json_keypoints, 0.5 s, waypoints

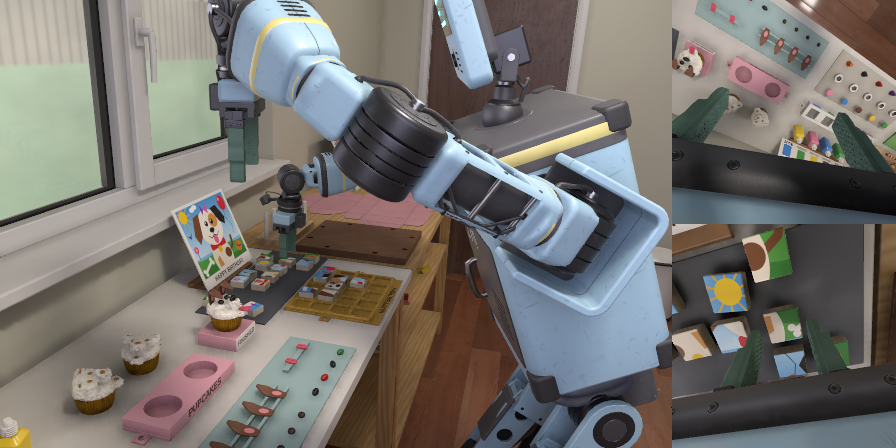R 512 -509 46, 5 -2 -100, -30 -95 1, 46. L 504 203 437, 0 0 -100, 0 100 0, 110. Base. Camera 365 1017 605, 1 -95 -30, -100 -1 2
{"right": {"points": [505.5, -505.8, 165.6, 521.6, -477.0, 45.6, 501.5, -540.3, 46.1]}, "left": {"points": [503.6, 202.7, 556.8, 503.8, 267.6, 436.7, 503.9, 137.6, 436.9]}, "base": [0.0, 0.0, 0.000]}

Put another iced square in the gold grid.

{"right": {"points": [506.3, -505.7, 140.6, 521.5, -479.8, 20.5, 503.0, -537.3, 21.0]}, "left": {"points": [503.6, 202.7, 556.7, 503.9, 267.6, 436.7, 503.9, 137.6, 436.8]}}
